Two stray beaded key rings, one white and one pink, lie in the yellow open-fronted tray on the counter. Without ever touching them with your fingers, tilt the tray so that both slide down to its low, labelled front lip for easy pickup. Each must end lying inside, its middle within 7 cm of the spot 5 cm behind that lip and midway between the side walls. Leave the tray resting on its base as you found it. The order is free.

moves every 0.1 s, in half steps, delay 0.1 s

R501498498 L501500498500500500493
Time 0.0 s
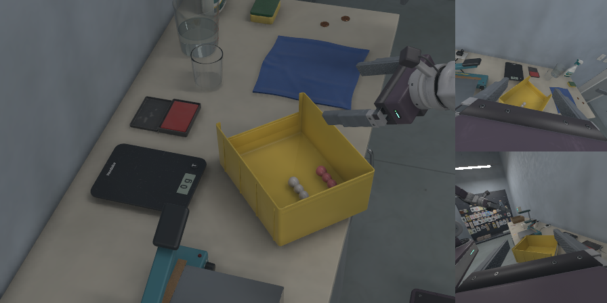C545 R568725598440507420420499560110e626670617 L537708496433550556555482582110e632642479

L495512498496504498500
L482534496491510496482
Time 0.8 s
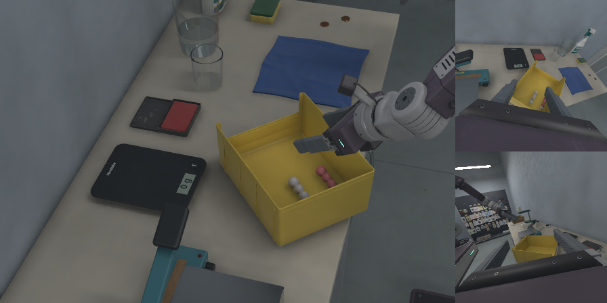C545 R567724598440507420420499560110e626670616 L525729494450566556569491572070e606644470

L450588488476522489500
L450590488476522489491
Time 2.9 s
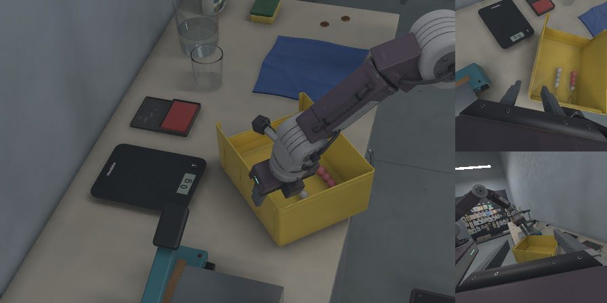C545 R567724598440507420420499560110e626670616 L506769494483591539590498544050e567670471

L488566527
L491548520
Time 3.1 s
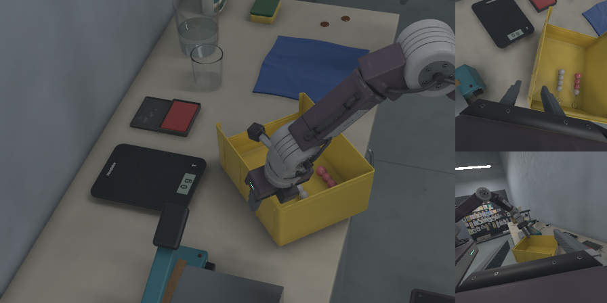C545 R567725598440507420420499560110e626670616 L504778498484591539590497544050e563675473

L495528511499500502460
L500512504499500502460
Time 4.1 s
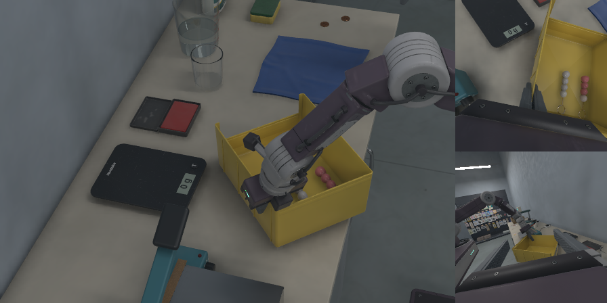C545 R567724598440507420420499560110e626670616 L502786501484591539590497543003e560681475

hold
L501488503497500497500
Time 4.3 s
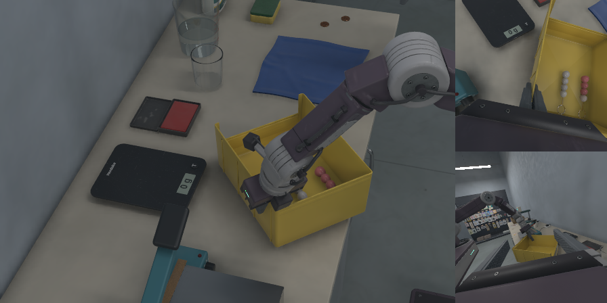C545 R567725598440507420420499560110e626670616 L502786501484591539590497543003e560681475

L498478504493500492500
L497466507488498488500
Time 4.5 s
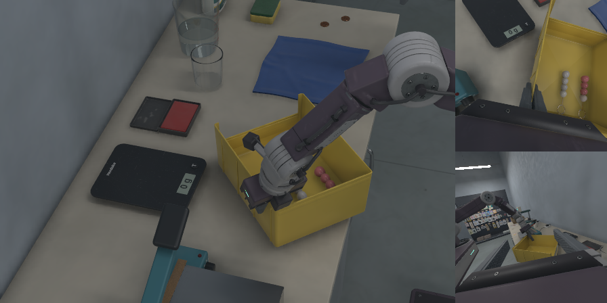C545 R567725598440507420420499560110e626670616 L502786501484591539590497543003e560681476

L495460511489498486500
L492454512487500485500
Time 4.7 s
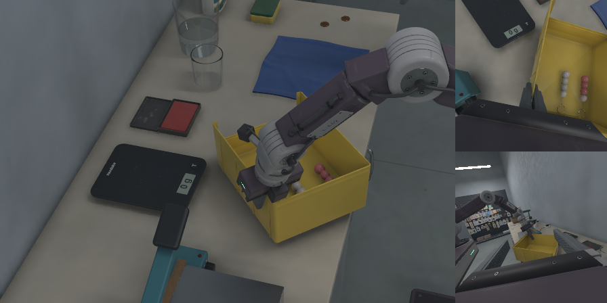C545 R567724598440507420420499560110e626670616 L501783502487593534590496544003e561680478

L492454514489500486500
L492456514489498486500
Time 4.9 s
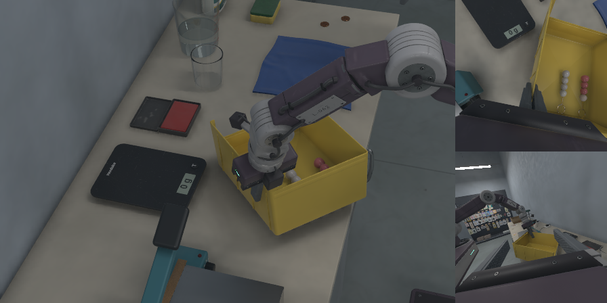C545 R567725598440507420420499560110e626670616 L500778503493596526590494544003e560681481

L493458515489496486500
L493460515488498488500
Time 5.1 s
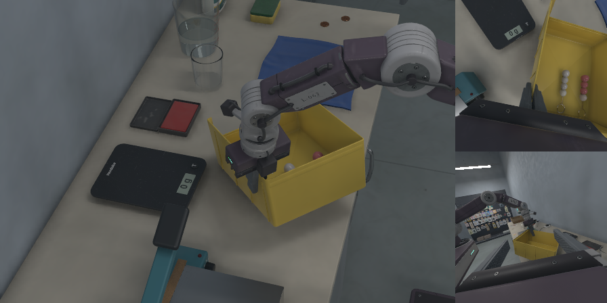C545 R567725598440507420420499560110e626670616 L499775505497597522589493545003e560683483

L493466515492498490500
L495474511494498493500
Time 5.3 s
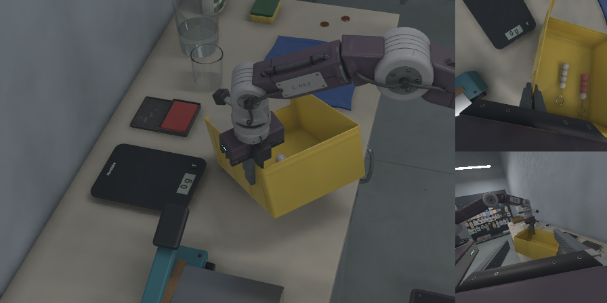C545 R567724598440507420420499560110e626670616 L499771506502599516588491546003e558687486

L497482507498498495500
hold
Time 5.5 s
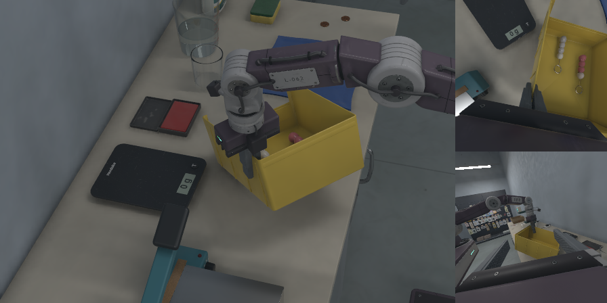C545 R567725598440507420420499560110e626670616 L497767508505599511588490547003e556693488

hold
L507496499503500499500
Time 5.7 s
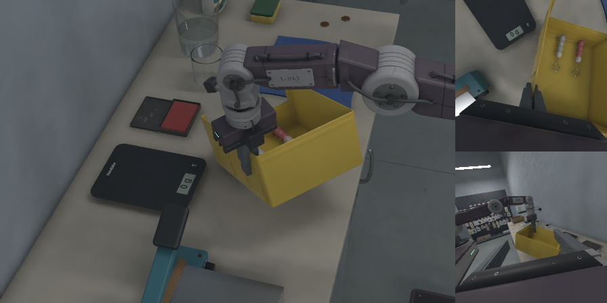C545 R567725598440507420420499560110e626670616 L497766508506599510587490548003e555697489

L507494499503500497500
L507494499506500496500
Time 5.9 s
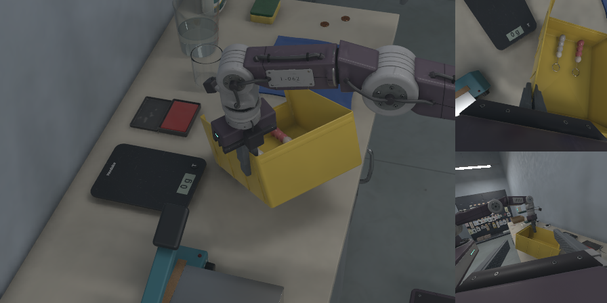C545 R567724598440507420420499560110e626670616 L497766508506599509587490548003e555697489

hold
hold
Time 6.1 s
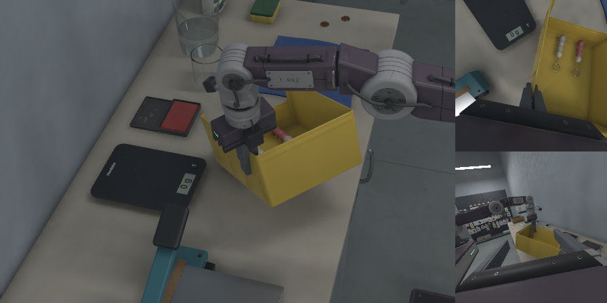C545 R567725598440507420420499560110e626670616 L497766508507599510587489547003e555700489

hold
L510496498
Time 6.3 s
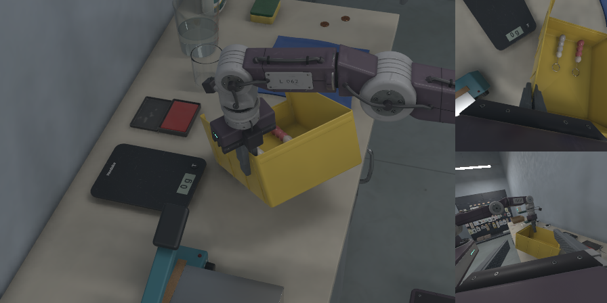C545 R567725598440507420420499560110e626670616 L496766508507599510587489548003e555700489

L510496498505500498500
L511500496507500499500
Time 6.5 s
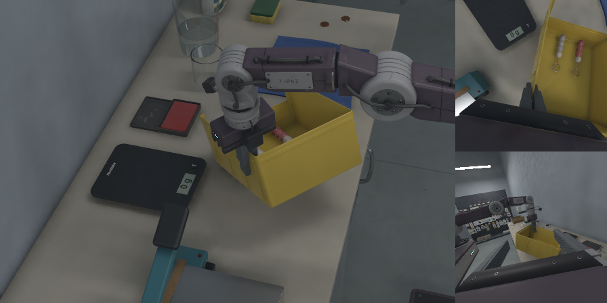C545 R567725598440507420420499560110e626670616 L496766508507599510587489548003e555700489

L510506493508500501500
L514514489514502504500
